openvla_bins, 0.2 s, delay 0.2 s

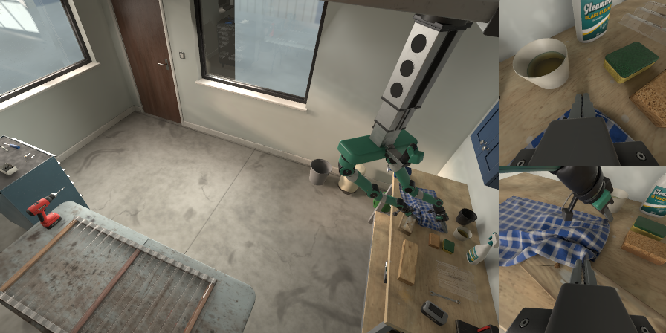R 1280 392 1989, 75 49 44, -5 71 -70, 4. L 1494 495 1950, 34 94 9, -85 34 -39, 2. Base. Camera 2569, 3 -71 -70

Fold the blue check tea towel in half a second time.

126 123 125 121 119 128 0 128 122 124 121 118 124 0 128 128 128
